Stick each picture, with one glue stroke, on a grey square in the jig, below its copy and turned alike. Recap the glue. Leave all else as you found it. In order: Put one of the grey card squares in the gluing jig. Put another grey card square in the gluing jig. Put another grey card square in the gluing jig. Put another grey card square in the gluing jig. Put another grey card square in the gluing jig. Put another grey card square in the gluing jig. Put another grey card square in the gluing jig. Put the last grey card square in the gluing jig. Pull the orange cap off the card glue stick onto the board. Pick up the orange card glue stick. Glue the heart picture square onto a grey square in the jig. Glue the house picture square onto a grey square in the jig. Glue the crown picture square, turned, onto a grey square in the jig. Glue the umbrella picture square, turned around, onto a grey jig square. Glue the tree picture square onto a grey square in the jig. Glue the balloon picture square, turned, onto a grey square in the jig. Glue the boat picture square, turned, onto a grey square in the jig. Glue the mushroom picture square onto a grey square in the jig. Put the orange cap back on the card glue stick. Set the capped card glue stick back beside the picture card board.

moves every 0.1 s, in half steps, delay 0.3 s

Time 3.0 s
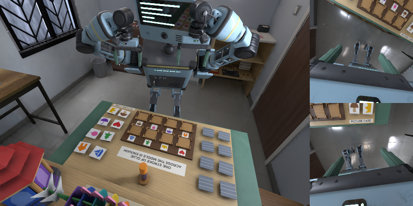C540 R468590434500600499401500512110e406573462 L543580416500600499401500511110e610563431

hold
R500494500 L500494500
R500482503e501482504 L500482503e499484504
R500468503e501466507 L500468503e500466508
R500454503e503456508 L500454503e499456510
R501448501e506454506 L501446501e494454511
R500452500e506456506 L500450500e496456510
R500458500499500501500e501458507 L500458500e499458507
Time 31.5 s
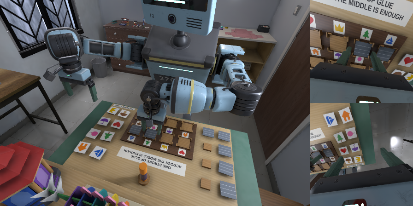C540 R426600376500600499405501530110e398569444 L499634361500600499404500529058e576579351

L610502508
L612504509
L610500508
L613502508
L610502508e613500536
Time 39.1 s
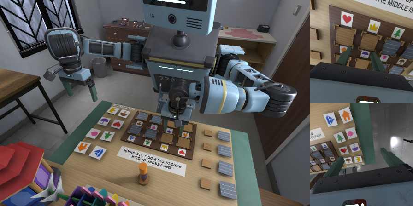C540 R426600376500600499405501530110e398569444 L522633359499600499404499529058e602578349

L567500412500498500500e547498512
L567500412
L566502413
L567502412
L566500413
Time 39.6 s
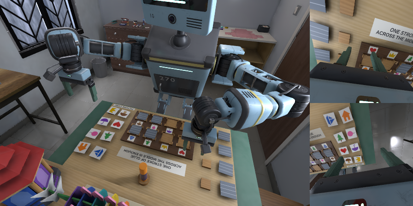C540 R426600376500600499405501530110e398569444 L542634332500600500404500528058e617580351

L565500418499498499500
L552502433e506500503
L538502450e501498501
L521500470e496496499
L508500486
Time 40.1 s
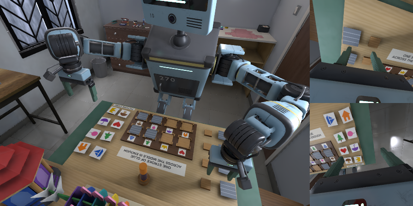C540 R426600376500600499405501530110e398569444 L558634311499600500404499528058e623582353

hold
hold
hold
hold
hold
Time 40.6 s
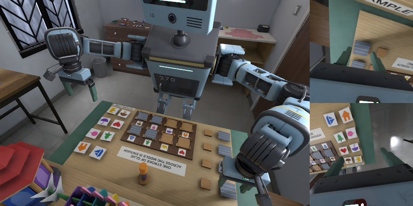C540 R426600376500600499405501530110e398569444 L565634301500600500404500527058e623581353

L500508500
L500516500
L500524500
L500526500
L500520500
L500510500
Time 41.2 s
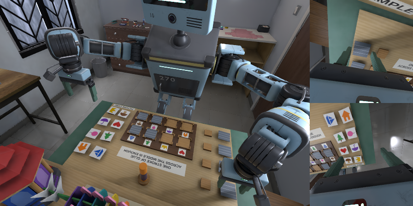C540 R426600376500600499405501530110e398569444 L565636301500600499404500527058e623582353

L500504500
hold
L500500500499500501489
hold
L500500500500500500500
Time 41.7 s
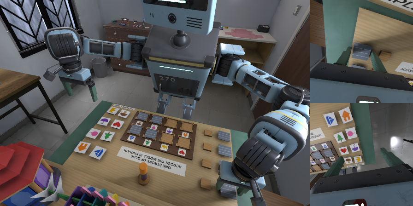C540 R426600376500600499405501530110e398569444 L565640301500600499404500527058e623584353

hold
L500498500
L500492500500500500497
L499484501
L496474504
L490468510
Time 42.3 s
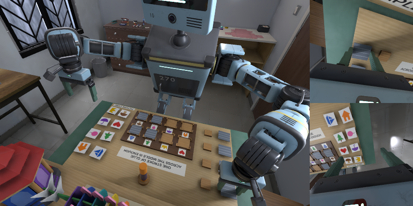C540 R426600376500600499405501530110e398569444 L565640301500600499404500527050e623584353

L469476531
L447488554e493490499
L432498571500502500500e483488494
L425500578
L423500581
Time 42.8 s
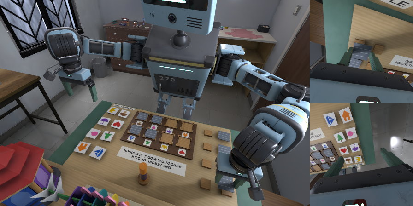C540 R426600376500600499405501530110e398569444 L560634306500600499404500527049e623582353

L423500581
L423500581
L423500581500502500500e449490489
L424500580
L424498580501502501500
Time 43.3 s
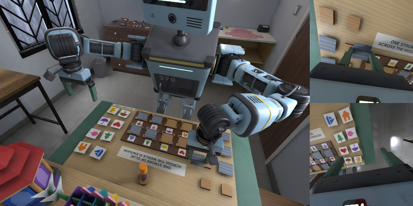C540 R426600376500600499405501530110e398569444 L541634328500600499404500528049e616580351

L428500575
L437502567
L454500547
L470500530e469494500
L487502513e484490501
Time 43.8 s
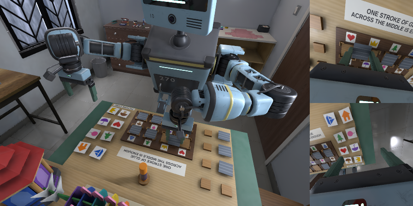C540 R426600376500600499405501530110e398569444 L521634349499600499404500529049e601579349

L496502504e497498500
hold
hold
hold
hold
